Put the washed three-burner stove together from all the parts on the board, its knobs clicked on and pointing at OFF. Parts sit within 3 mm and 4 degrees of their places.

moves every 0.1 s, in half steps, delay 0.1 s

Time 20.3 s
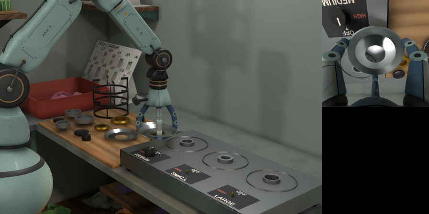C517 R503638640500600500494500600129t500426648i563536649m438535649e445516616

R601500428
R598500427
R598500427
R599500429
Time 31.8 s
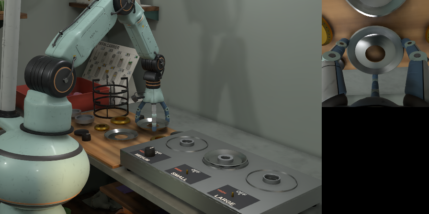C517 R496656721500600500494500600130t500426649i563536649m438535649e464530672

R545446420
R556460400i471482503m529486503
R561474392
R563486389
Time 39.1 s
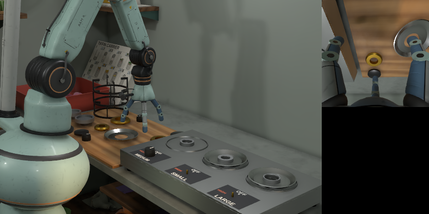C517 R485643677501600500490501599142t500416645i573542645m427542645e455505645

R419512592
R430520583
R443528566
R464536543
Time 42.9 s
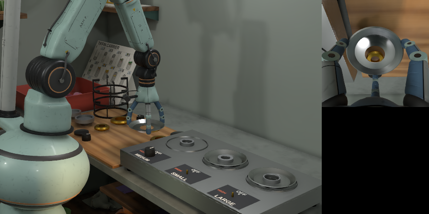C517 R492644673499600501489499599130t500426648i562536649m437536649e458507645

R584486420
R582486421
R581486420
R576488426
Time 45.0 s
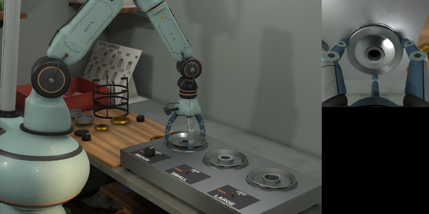C517 R526646640500600499489501599130t500425648i562535649m437536649e475514631

R500508500498500501500t500499500i501501500m499500500
Rt500497500i503502500m498502500
Rt500496500i504502500m497502499
Rt500492498i507504498m494504497
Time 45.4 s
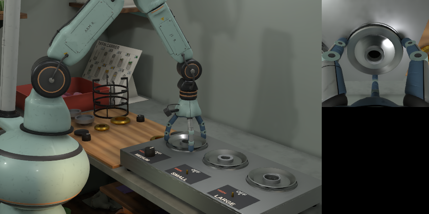C517 R526647640499600499489501599138t500422648i565537648m433538648e476514632

Ri508505497m492505496
R499498498t500497498i505504498m492506495
R500488500i502502499m497502499
R497478502t500501500m502499501
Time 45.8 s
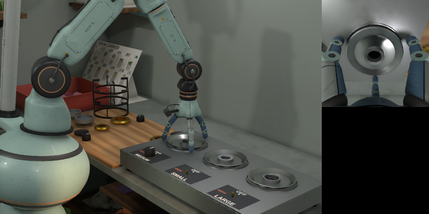C517 R526647640499600499489501599142t500416646i573542646m425543644e476515632

R486468514
R471462532t500507501i493496500m506497502
R448472552t500513501i488493501m510494502
R429486571t500512500i489494500m511494501
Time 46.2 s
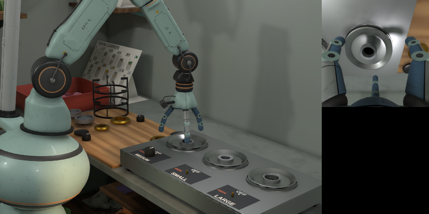C517 R521640645500600499489501599142t500421647i568539647m429541646e470510632

R418496583t500509500i490495500m511494500
R413500589t500506500i491495500m509495500
R409504591t500505500i490494500m510494500
R411504590t500505500i490494500m510494500
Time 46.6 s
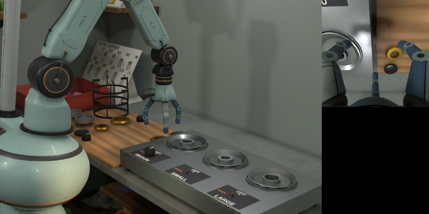C517 R503639663500600498489502599115t500433647i555532647m443533647e461506638

R411504590503500501500t500506500i490494500m510494500
R409504591t500508500i496498500m509495500
R408504590t500509500i496498500m504498500
R409504591t500509500m503498500
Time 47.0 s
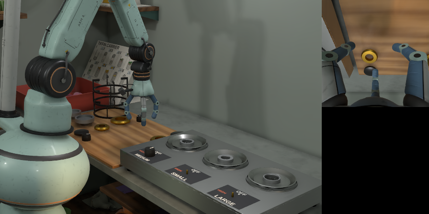C517 R483640683500600499489501599093t500442647i545526647m455526647e453505646

R411506593t500499500i497498500m503498500
R409506591t500505500i487492498m514492498
R409504591t500502500i500499500m501500500
R408504593t500504500i503502500m497502500
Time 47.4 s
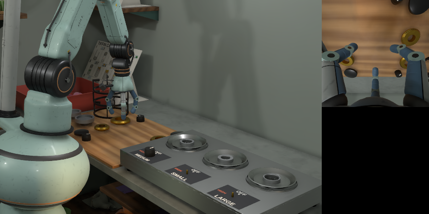C517 R463641703500600499489501599077t500447647i538522646m463522646e446507656

R411506593
R411506593i503502500
R409506594503500501500
R409504591
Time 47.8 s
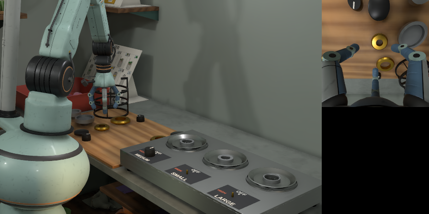C517 R444642723500600499489501599084t500450647i543525647m457525647e438512667

R409504591
R411506593
R411508593
R413510589
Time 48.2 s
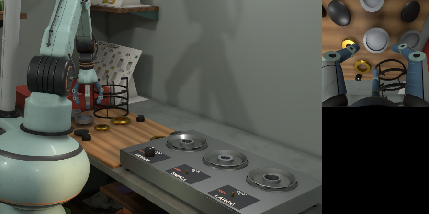C517 R424643743500600499489501599084t500450647i543525647m457525646e428520679

R424520577
R438530563
R460536541
R480536520
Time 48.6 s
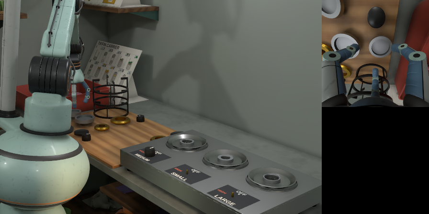C517 R408648759500600499489501599084t500450647i543525647m457525646e419532690

R493528507
R498518501
hold
R502502499
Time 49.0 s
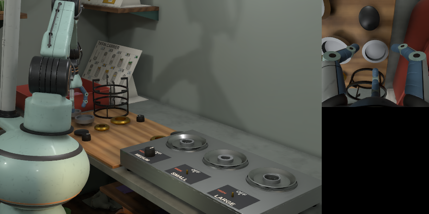C517 R406653760500600500489500599084t500450647i543525647m457525646e417537693

hold
hold
hold
R500510500
R498520501
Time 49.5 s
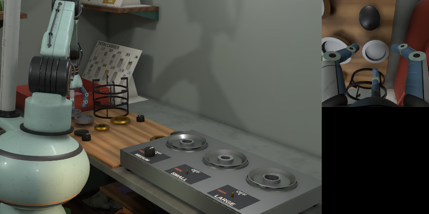C517 R407653760499600500489500599084t500450647i543525647m457525646e417537693

R498524501
R499524498i499500500
R500518500t500508499i490494499m509494499
R500512500t500505500i496498500m504497500
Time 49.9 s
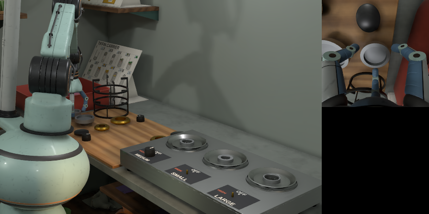C517 R406658760500600500489500599083t500450647i543525647m457525646e417540694

R500508500t500512500i491494500m510494500
Rt500509499i490494499m510494499
R500502500t500518495i477486493m523487493
Rt500527491i466480485m533481485
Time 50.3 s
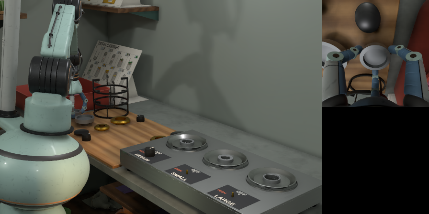C517 R406659760500600500489500599067t500458647i536521647m464520647e417541695

Rt500527491m533481485
hold
Ri467481485
R500494500
R502484499
R504468495
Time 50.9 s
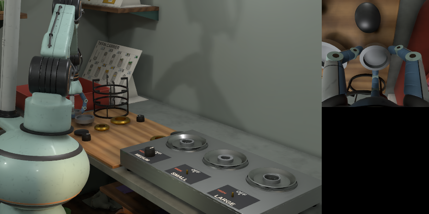C517 R406659760500600500489500599065t500459646i535520646m465520646e417541695

R511454488
R532446469
R554448447
R570460432
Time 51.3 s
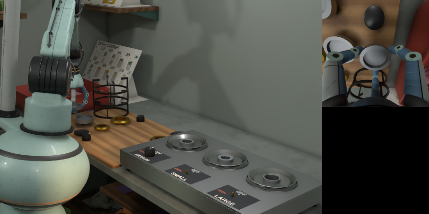C517 R410650757500600500489500599065t500459646i535520646m465520646e419533690

R578474422
R582482417
R585488415
R585490415
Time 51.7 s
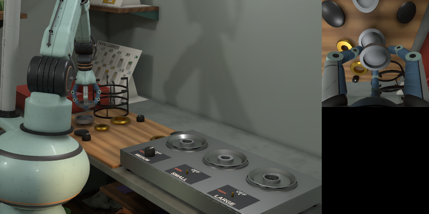C517 R426644740499600501489499599065t500459646i535520646m465520646e428520679

R585490415
R585492415
R585492415
R585490415
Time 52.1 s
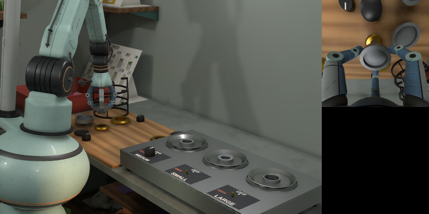C517 R445642722499600501489499599065t500459646i535520646m465520646e438512667

R583490416
R585492415497500499500
R585492415
R585490415
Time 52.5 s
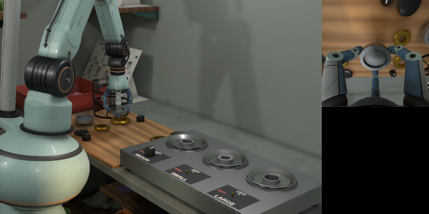C517 R463640703499600500489499599065t500460646i535520646m465520646e445507656

R585490415
R586492416
R586492416
R588490415
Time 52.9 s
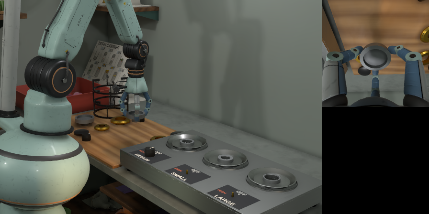C517 R482638684499600500489500599065t500460646i535520646m465520646e451504646

R586490416t500525492i466482485
R586492416
R588492415
R588492415
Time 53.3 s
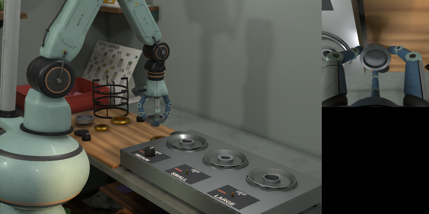C517 R501636665499600500489500599065t500460646i535521646m465520646e457504638

R584492417
R577494425498500501500
R568500436
R550512452
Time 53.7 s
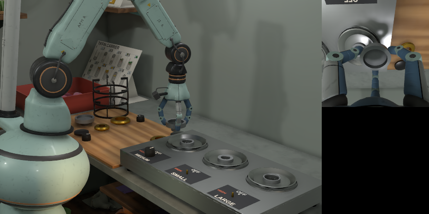C517 R518635647499600500489500599065t500459646i534521646m465520646e465506632

R531520470
R516518487
R505512497499500498500
R500506500
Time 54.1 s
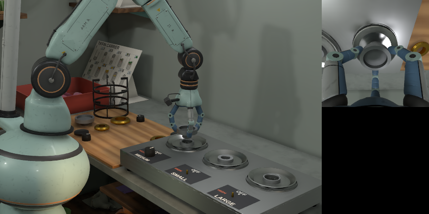C517 R526638640499600500489500599065t500459646i534521646m465520646e471510630

hold
hold
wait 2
R500504500502500499500
R498510501
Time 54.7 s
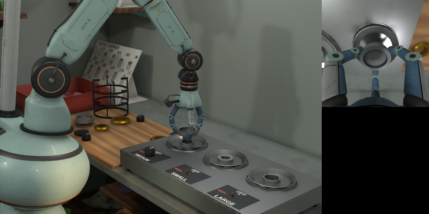C517 R526639640499600499488501599065t500459646i534521646m465520646e471510630

R498516501
R500522500i467480484m533481485
R500524500
R500522500t500519495i474485490m526485491
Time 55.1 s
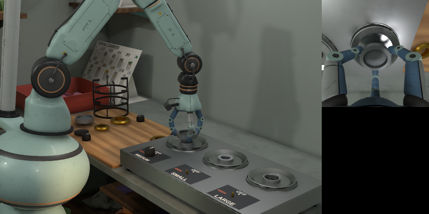C517 R526642640500600500489500599065t500459646i535521646m465520646e473512630

R500516500t500507499i491495498m509495498
Rt500499500i501501500m499501500
R500502500t500497500i502502500m498502500
Rt500496500i504503500m496502500
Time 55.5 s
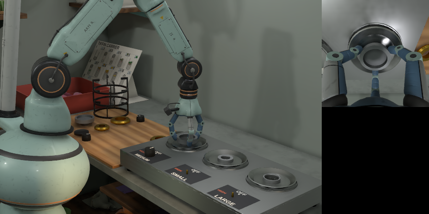C517 R526645640500600500489500599068t500458646i536521646m464521646e475513631

Rt500492500i508504500m493504500
Rt500494500i507503500
Ri504501500m496502500
R500498500
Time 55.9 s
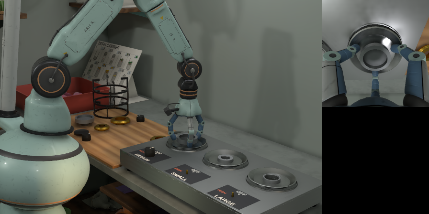C517 R526646640500600500489500599082t500451646i542525646m458524646e475514631

R500490500
R498478504
R484468516
R468464531t500494500i505503500m495503500
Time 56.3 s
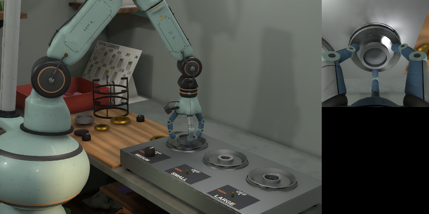C517 R526643640500600500488500599084t500450646i543525646m457525646e474512631

R447476550
R427490568
R416502580
R411506586
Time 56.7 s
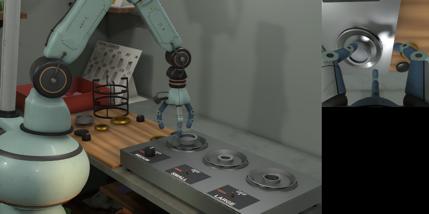C517 R515638650500600500489500599094t500445646i548527646m452527646e465507634

R407510588
R407510588
R407510588
R406510589
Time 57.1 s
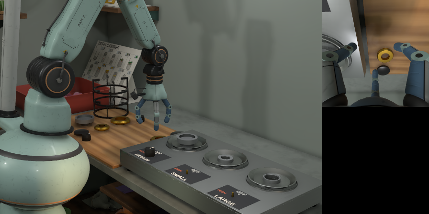C517 R495640669500600499489501599095t500444646i548528646m452527646e457505642

R406510589
R408510590
R408512590
R406512589
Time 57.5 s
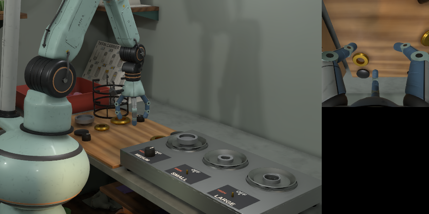C517 R475642689500600500489500599095t500444646i548528646m452527646e450506651

R407510588
R407510588
R408512590
R407512591502500499500
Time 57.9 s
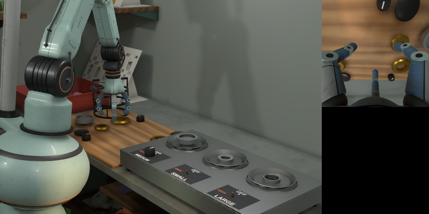C517 R454644708500600500489500599095t500444646i548528646m452528646e442509662

R408512590
R409512587
R418512579
R432514567
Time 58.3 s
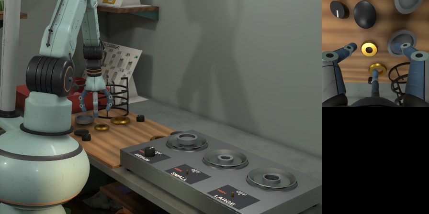C517 R434647727501600500489501599095t500444646i548528646m452528646e432516674

R453520545
R471526529
R487522513
R496514505
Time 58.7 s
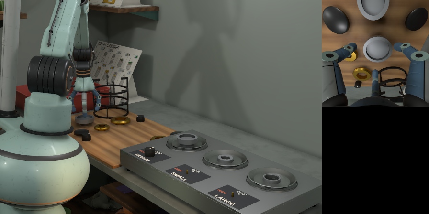C517 R423651738501600500489500599095t500444646i548528646m452528646e427523682

R500506500
hold
hold
hold
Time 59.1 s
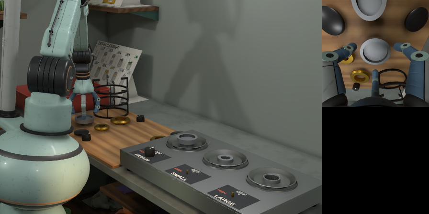C517 R422653738500600500489500599095t500444646i548528646m452528646e426524683

hold
R500510500
R500520500
R500526500
R500526500t500502500i498499500m502499500
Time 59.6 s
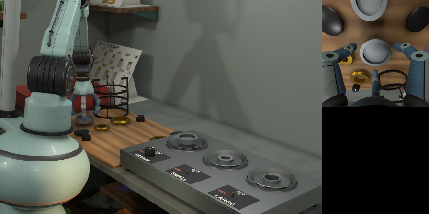C517 R422655738500600500489500599095t500444646i548528646m452528646e426525684

R500520500t500508500i491495500m509495500
R500512500t500506500i495498500m505498500
R500506500t500503500i498499500
R500504500t500510499i487492498m513493498
